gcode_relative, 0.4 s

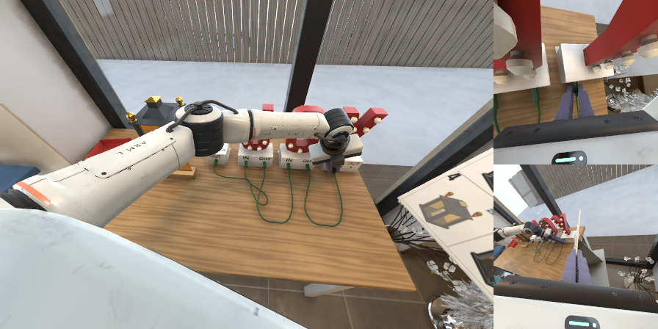R 462 -522 301, 54 68 -50, 47 -73 -49, 3. L 613 -121 37, 37 -30 -88, 27 -87 41, 13. Base. Head 21 48. Camera 144 29 489, 62 24 -74, 37 -93 0

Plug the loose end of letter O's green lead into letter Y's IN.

T1 G91 G1 X0.0 Y0.0 Z0.0 A0.0 B0.0 C0.0 S0.2
T2 G91 G1 X3.1 Y1.0 Z0.7 A-0.1 B0.2 C0.1 S33.6
